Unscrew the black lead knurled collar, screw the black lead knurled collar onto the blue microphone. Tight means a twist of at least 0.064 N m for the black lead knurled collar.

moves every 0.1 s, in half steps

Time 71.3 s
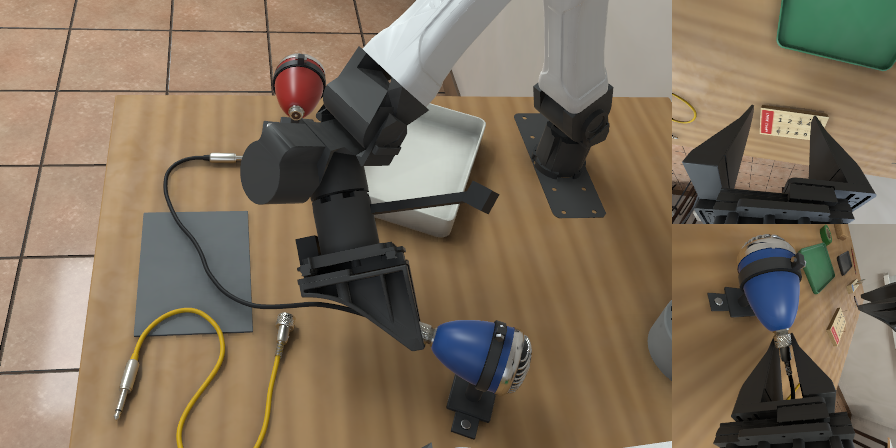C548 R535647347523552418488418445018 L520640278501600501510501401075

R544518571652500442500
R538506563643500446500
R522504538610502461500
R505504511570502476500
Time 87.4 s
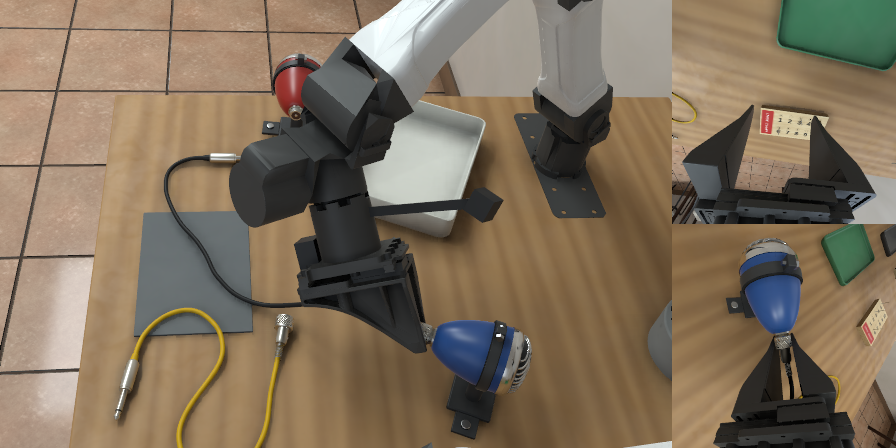C548 R535648347530574440480444420018 L520640278501600501510501401075

R523504544614502460500
R507504519576504475500
R502502510544502485500
R499500506523502492500
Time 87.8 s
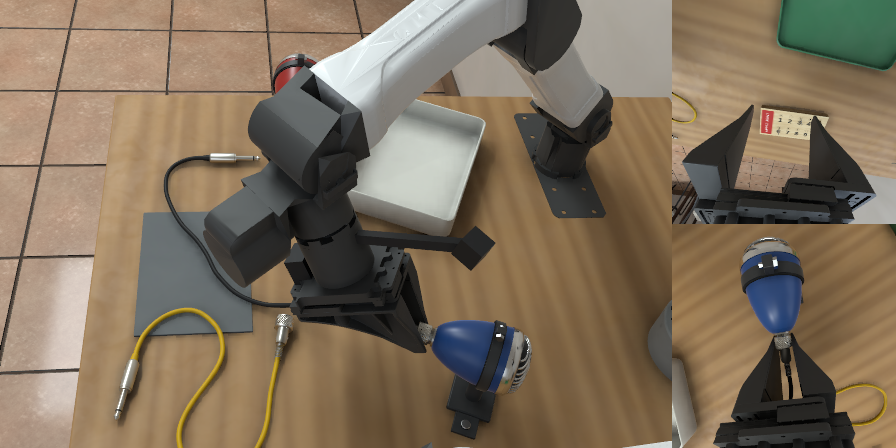C548 R536649349541587473475483405018 L520640278501600501510501401075

hold
hold
hold
R477490475459498518530
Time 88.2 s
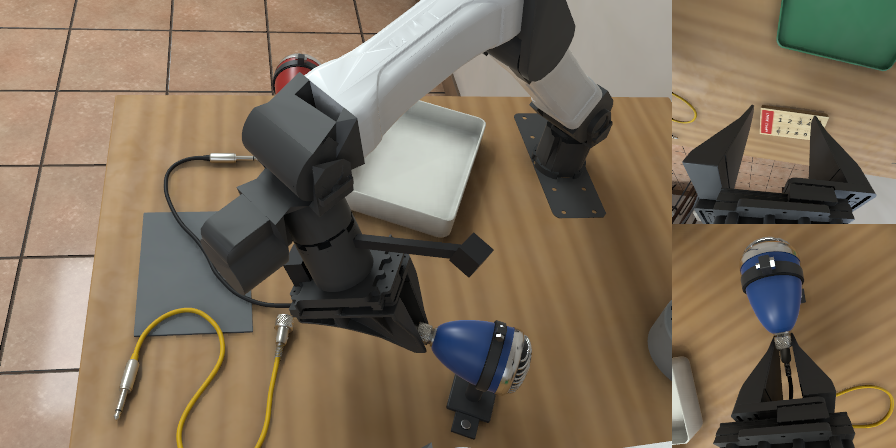C548 R535649349542588478474488404018 L520640278501600501510501401075

R457480453414496536500
R456464445371490554500
R454436447344488567500
R457416453336488571500
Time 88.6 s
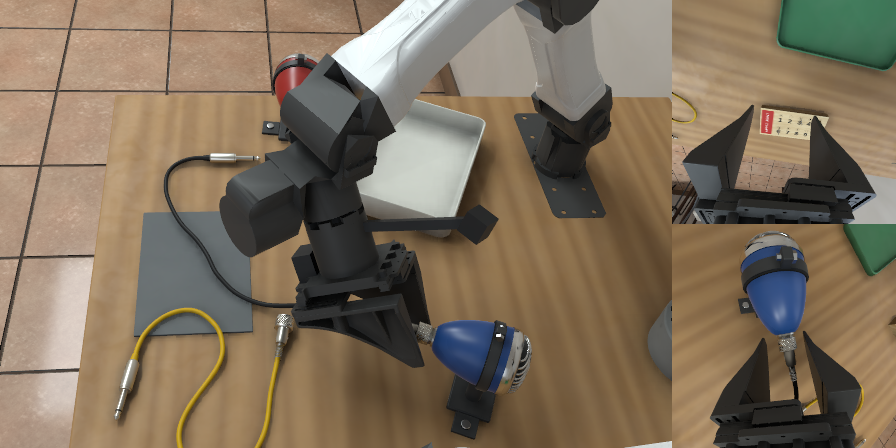C548 R534650348530576443477447418048 L520640278501600501510501401075

R468408461342486570500
R483414473361484563500
R494422485380484554500
R505438497401486543500
